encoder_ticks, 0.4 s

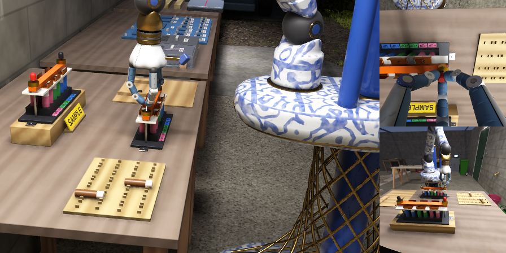R joints -35 29 -8 105 5 45 -34, 455 221 127, 1 0 -100, 51 86 0, 8, tips 0 -14 146, 9 5 145, -10 5 145. Torso joints 591. Base. Camera 264 1389 557, 6 -92 -39, -99 -9 5
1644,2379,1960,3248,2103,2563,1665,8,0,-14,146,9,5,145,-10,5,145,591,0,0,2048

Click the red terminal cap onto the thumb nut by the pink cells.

1645,2388,1962,3249,2104,2554,1664,0,0,-3,140,-4,-4,137,3,-3,137,591,0,0,2048
